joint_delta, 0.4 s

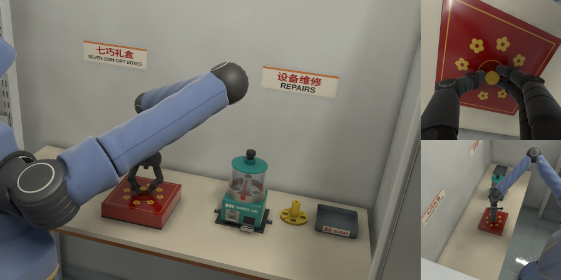R joints 117 29 -125 113 -59 15 54, 704 -113 93, -2 6 -100, -44 89 6, 21, tips 0 -22 176, 15 20 178, -15 23 178. Torso joints 645. Base. Camera -620 -935 1012, 84 36 -41, 42 -90 8

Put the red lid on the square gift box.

R497500500499501498499497t500500500i500500500m500500500 B500500500
